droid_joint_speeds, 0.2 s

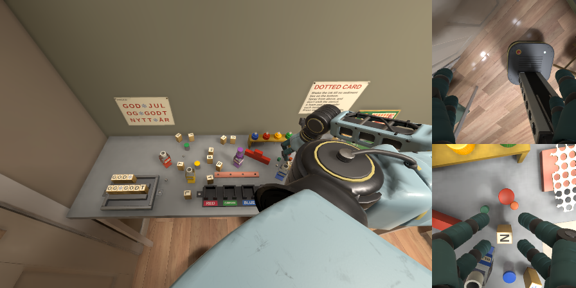R joints 83 143 -109 129 72 -61 133, 159 -542 71, 11 -14 -98, -80 -60 0, 31, tips 19 -24 131, 19 24 131, -19 24 131, -19 -24 131. L joints 148 81 -117 141 119 -102 151, 281 258 297, 0 0 -100, 0 -100 0, 112, tips 19 66 131, 19 -66 131, -19 -66 131, -19 66 131. Torso joints 702. Base. Head -46 50. Camera 105 -56 598, 45 -46 -77, -71 -70 0

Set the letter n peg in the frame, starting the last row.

[-0.15, -0.11, -0.10, -0.05, -0.05, 0.22, 0.09, 0.72, 0.000, 0.000, 0.000, 0.000, 0.000, 0.000, 0.000, 0.000, 0.000, 0.000, 0.000, 0.000, 0.00, -0.01, 0.00, -0.01, 0.01, 0.00, 0.00, 0.00, 0.000, 0.000, 0.000, 0.000, 0.000, 0.000, 0.000, 0.000, 0.000, 0.000, 0.000, 0.000, -0.003, 0.000, 0.000, 0.00, 0.00, 0.00]
